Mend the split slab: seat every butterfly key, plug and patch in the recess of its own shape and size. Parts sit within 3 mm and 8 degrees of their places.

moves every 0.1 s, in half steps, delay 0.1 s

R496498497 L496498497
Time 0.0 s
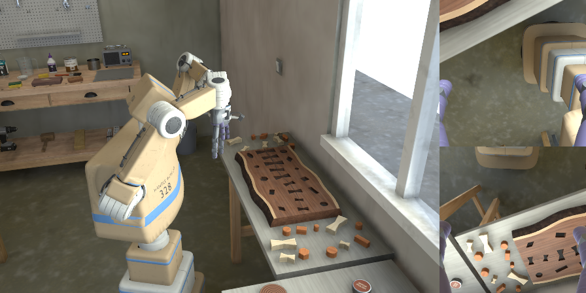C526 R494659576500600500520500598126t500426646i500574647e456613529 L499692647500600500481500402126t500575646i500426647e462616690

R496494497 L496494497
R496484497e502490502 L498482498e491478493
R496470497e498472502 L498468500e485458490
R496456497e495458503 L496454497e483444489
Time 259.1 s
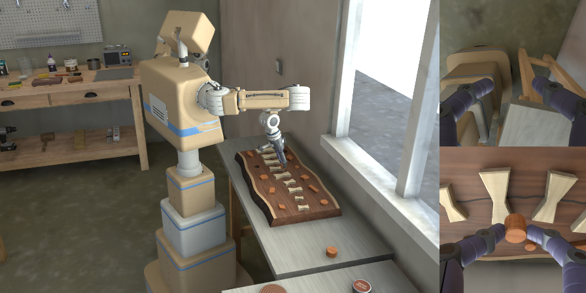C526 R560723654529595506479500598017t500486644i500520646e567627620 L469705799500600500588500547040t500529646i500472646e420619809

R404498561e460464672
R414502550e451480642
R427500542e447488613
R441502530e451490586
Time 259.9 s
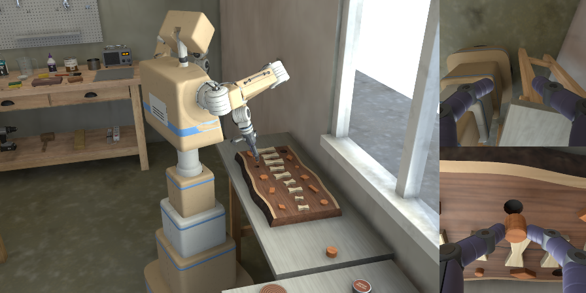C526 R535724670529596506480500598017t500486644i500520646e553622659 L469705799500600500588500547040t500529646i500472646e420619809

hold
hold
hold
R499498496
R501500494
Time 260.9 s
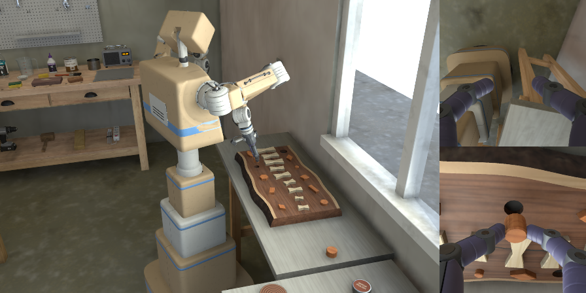C526 R535724670528596506479500598017t500486644i500520646e553623659 L469704799500600500588500547040t500529646i500472646e420619809

R501528492t500533479i500448460
R501522494
R499518496
R498516498
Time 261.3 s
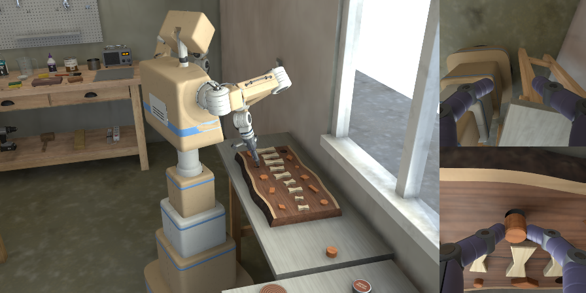C526 R535730669528596509479497598017t500486645i500520646e555629657 L469704799500600500588500547040t500529646i500472646e420619809

R499522496
R501528494
R501524494
Rt500534478i500449463
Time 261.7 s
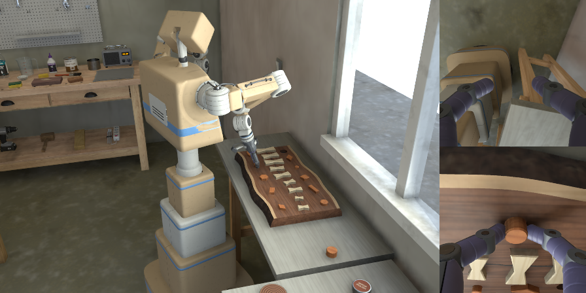C526 R535732669529595509479497598017t500487644i500520645e555631657 L469704799500600500588500547040t500529646i500472646e420619809

R501518494500500502500
hold
R501518496
Rt500526486i500457476
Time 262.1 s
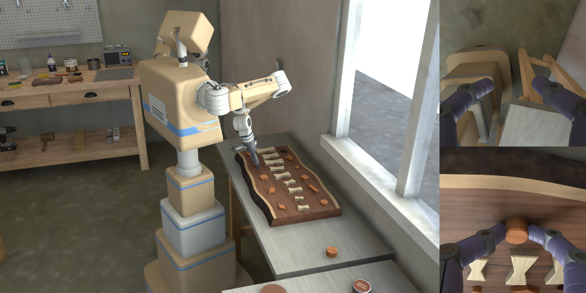C526 R535733669528596510479496598017t500487643i500521645e556631656 L469705799500600500588500547040t500529646i500472646e421619809

R499510496t500509496i500483495
R499502496t500499500i500500501
R499498496t500498500i500501500
R498494498498500502500i500501500
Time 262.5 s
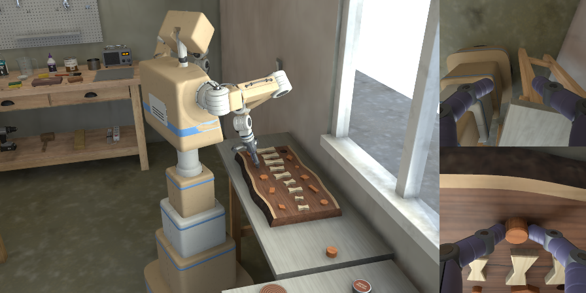C526 R535732669528596509479496598021t500485643i500523646e556631656 L469705799500600500588500547040t500529646i500472646e420619809

R500478502494500515500
R499462506490500527500
R499466506495500521500
R498484502499500510500t500497501i500498500
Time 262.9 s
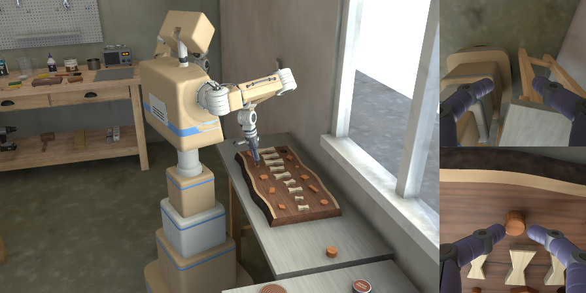C526 R535727670515599505479498598022t500485643i500523646e560625647 L469704799500600500588500547040t500529646i500472646e420619809

R498496500t500494502i500499501
Rt500494502
R500498498500500502500t500501502i500497501
R501498496497500508500t500503501i500495500
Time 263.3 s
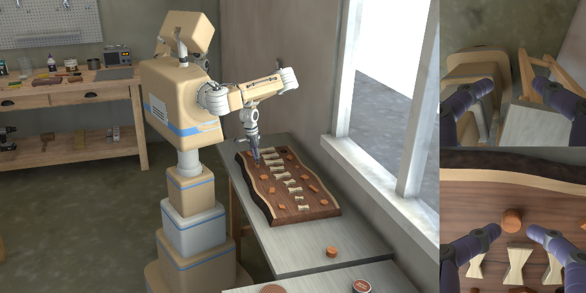C526 R535727671514599504479498598026t500480646i500522647e561624646 L469704799500600500588500547040t500529646i500472646e420619809

R500498498496500516500i500495500
R502498498495500519500t500505500i500495500
R502498498495500519500t500505500i500495500
R500498498496500512500t500505500i500495500
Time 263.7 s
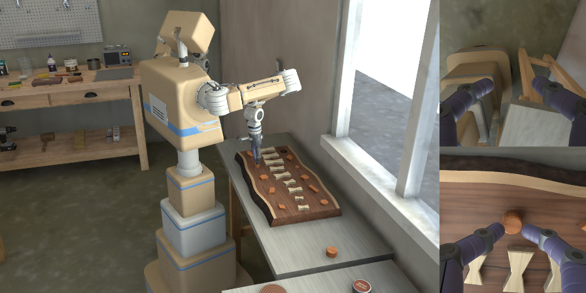C526 R535727670502600501480500598014t500486646i500516647e563624639 L469704799500600500588500547040t500529646i500472646e420619809

Rt500505500i500495500
Rt500505500i500495500
Rt500505500i500495500
Rt500505500i500495500
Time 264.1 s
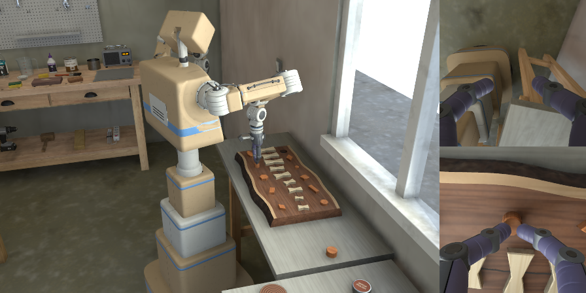C526 R535727671500600500480500598002t500492646i500510647e564625639 L469704799500600500588500547040t500529646i500472646e420619809

Ri500495500
Rt500501499i500498499
R498500498t500505498i500492497
R499514496i500493497e499510504
R499528494t500504499i500494498e499518508
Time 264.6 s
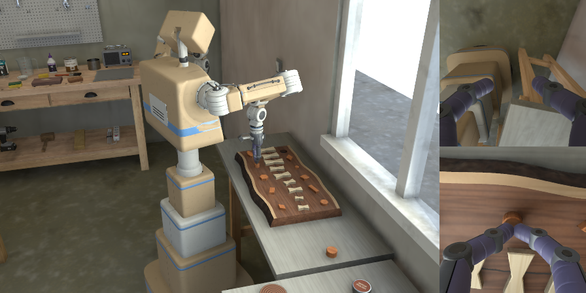C526 R535727671500600500480500598000t500494646i500507647e563625639 L469704799500600500588500547040t500529646i500472646e420619809

R499530494e502526502
R499534492t500506498i500490496e501528504
Rt500510496i500484493e499524506
R499528494
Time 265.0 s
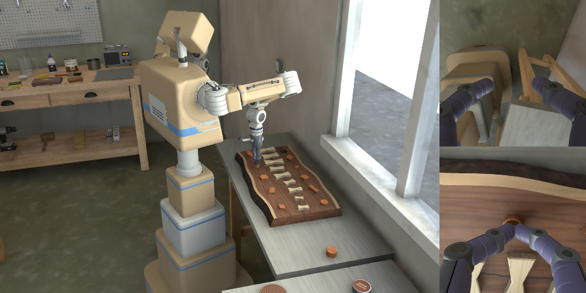C526 R535730670501600500480500598000t500496644i500508645e564626639 L469704799500600500588500547040t500529646i500472646e420619809

hold
hold
R499504494t500509497
R499482492t500499500i500494498
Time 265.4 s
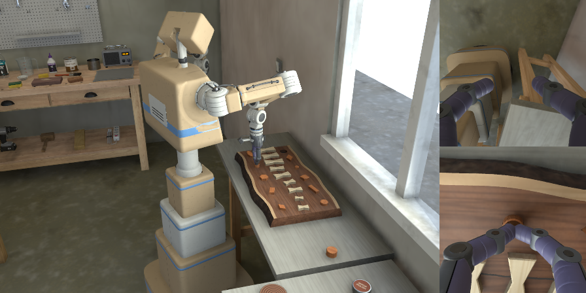C526 R535729670500600500480500598000t500496645i500508646e564626639 L469705799500600500588500547040t500529646i500472646e420619809

R505476477500504500500t500482502i500512501
R510476457500506498500t500472501i500526501
R520484430500510498500t500473500i500527501
R531488414500514498500e519504396
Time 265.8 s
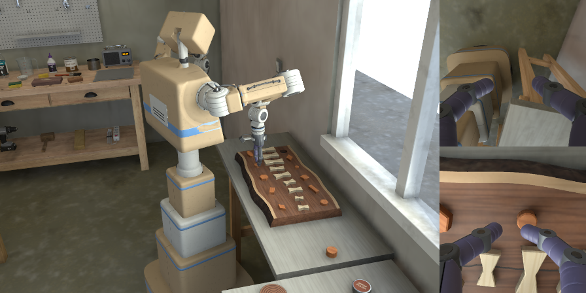C526 R538726662501600500484500599039t500471646i500527647e565623631 L469704799500600500588500547040t500529646i500472646e420619809

R537494400500516498500e516520367
R540498393501516496500e501528359
R540498391499516496500
R540496391499516496500
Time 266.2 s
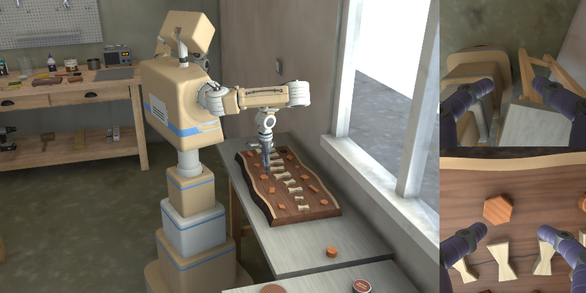C526 R545725645503600501493499600053t500465646i500535647e567626610 L469704799500600500588500547040t500529646i500472646e420619809

R540498393499516496500
R540500395499514496500e438526361
R540498391499516496500e422526369
R541498389499516496500
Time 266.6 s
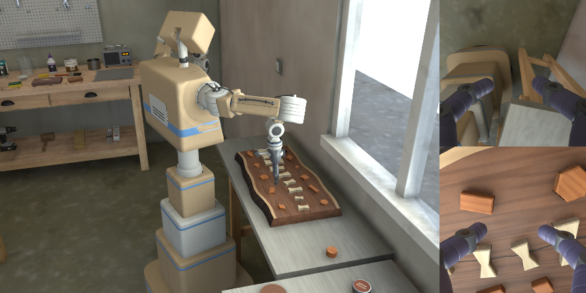C526 R554725620505600500505500600054t500465646i500535647e553631573 L469704799500600500588500547040t500529646i500472646e420619809

R540498391499516496500
R538498392499516496500
R540498393499516496500
R540498393499516496500
